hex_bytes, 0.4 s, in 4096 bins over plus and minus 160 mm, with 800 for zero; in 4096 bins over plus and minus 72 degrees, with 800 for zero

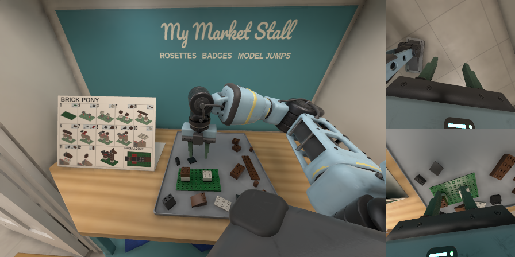R 20 332 366, 0 100 0, 99 0 -14, 45. L -92 1025 -413, 23 95 -22, -71 0 -70, 60. Base. Head -45 31. Camera 1286, 0 52 86, 100 0 0

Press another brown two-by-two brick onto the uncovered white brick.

C45B7D89C7F17FB93296380080080080080080073C800800800800800
